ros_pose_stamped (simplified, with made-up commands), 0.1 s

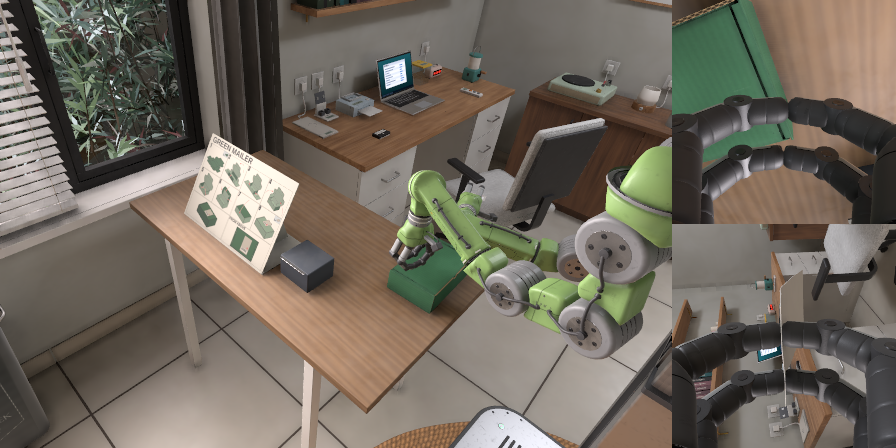R 556 -284 169, 35 -92 -18, -6 16 -98, 0, tips 18 -7 130, 18 5 130, -18 6 130, -18 -6 130. L 503 115 140, 0 0 -100, 27 96 0, 0, tips 18 8 130, 18 -5 130, -18 -7 130, -18 7 130. Base. Camera 29 933 953, 54 -58 -60, -70 -72 7
right_pose: {position: {x: 0.5562, y: -0.2842, z: 0.1692}, orientation: {x: -0.138, y: 0.754, z: -0.631, w: 0.117}}
right_gripper: {position: 0.0000}
right_thumb: {thumb_x: 0.0183, thumb_y: -0.0069, thumb_z: 0.1296}
right_index: {index_x: 0.0184, index_y: 0.0051, index_z: 0.1298}
right_middle: {middle_x: -0.0184, middle_y: 0.0063, middle_z: 0.1301}
right_ring: {ring_x: -0.0184, ring_y: -0.0058, ring_z: 0.1301}
left_pose: {position: {x: 0.5031, y: 0.1151, z: 0.1399}, orientation: {x: 0.134, y: 0.991, z: -0.001, w: 0.002}}
left_gripper: {position: 0.0000}
left_thumb: {thumb_x: 0.0184, thumb_y: 0.0083, thumb_z: 0.1304}
left_index: {index_x: 0.0184, index_y: -0.0047, index_z: 0.1299}
left_middle: {middle_x: -0.0184, middle_y: -0.0066, middle_z: 0.1300}
left_ring: {ring_x: -0.0184, ring_y: 0.0066, ring_z: 0.1300}
base: {forward: 0.0000, left: 0.0000, turn_left: 0.000}

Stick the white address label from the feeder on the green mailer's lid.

right_pose: {position: {x: 0.5566, y: -0.2838, z: 0.1693}, orientation: {x: -0.138, y: 0.754, z: -0.632, w: 0.117}}
right_thumb: {thumb_x: 0.0183, thumb_y: -0.0037, thumb_z: 0.1269}
right_index: {index_x: 0.0184, index_y: -0.0008, index_z: 0.1260}
right_middle: {middle_x: -0.0184, middle_y: -0.0017, middle_z: 0.1260}
right_ring: {ring_x: -0.0184, ring_y: 0.0026, ring_z: 0.1250}
left_pose: {position: {x: 0.5034, y: 0.1155, z: 0.1398}, orientation: {x: 0.133, y: 0.991, z: -0.002, w: 0.001}}
left_thumb: {thumb_x: 0.0184, thumb_y: 0.0069, thumb_z: 0.1295}
left_index: {index_x: 0.0184, index_y: -0.0026, index_z: 0.1288}
left_middle: {middle_x: -0.0184, middle_y: -0.0045, middle_z: 0.1287}
left_ring: {ring_x: -0.0184, ring_y: 0.0052, ring_z: 0.1290}
base: {forward: -0.0009, left: -0.0253, turn_left: 0.010}
